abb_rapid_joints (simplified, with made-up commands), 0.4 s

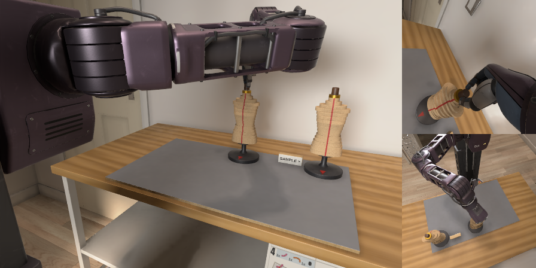R joints 94 53 -79 81 89 -68 2, 597 -243 268, 0 0 -100, 90 44 0, 11, tips 13 23 105, 13 55 105, 6 37 55, -8 34 51, -18 33 45. Torso joints 667. Base. Camera -207 -422 360, 87 37 -31, 39 -92 -1
MoveAbsJ [94.2,52.5,-78.5,80.7,88.7,-67.8,2.2], v10, fine, tool0;
g_MoveTo 10.6;
Set_thumb [12.5,22.8,104.5];
Set_index [12.9,55.0,105.3];
Set_middle [5.7,36.9,55.2];
Set_ring [-8.2,33.6,50.6];
Set_little [-18.2,32.8,45.3];
Set_torso [667.3];
Set_base [0.0,0.0,0.0];

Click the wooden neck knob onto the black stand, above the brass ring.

MoveAbsJ [96.0,52.5,-77.8,80.8,89.3,-70.2,2.4], v40, fine, tool0;
g_MoveTo 40.5;
Set_thumb [12.5,2.8,104.5];
Set_index [12.9,75.0,105.3];
Set_middle [4.7,36.2,62.2];
Set_ring [-8.2,33.5,54.0];
Set_little [-17.3,32.7,49.5];
Set_base [0.1,0.0,0.0];
